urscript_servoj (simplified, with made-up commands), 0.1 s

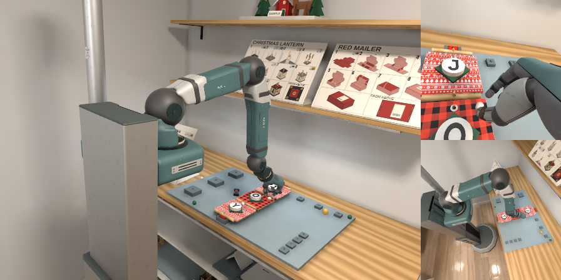R joints 8 66 108 -36 34, 601 -49 953, 21 31 -93, 82 -57 0, 11, tips 15 28 125, 15 65 126, 7 44 74. Torso joints 905. Base. Camera -484 -718 1582, 68 66 -30, 71 -70 5
servoj([0.1477, 1.1593, 1.8763, -0.6285, 0.5893])
rq_move(226)
set_thumb([0.015, 0.028, 0.125])
set_index([0.015, 0.065, 0.126])
set_middle([0.007, 0.044, 0.074])
set_torso([0.905])
set_base([0.000, 0.000, 0.0000])

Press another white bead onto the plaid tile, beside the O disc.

servoj([0.1395, 1.1924, 1.8438, -0.6295, 0.5893])
rq_move(225)
set_index([0.015, 0.066, 0.126])
set_middle([0.007, 0.044, 0.073])
set_base([0.000, 0.000, -0.0002])
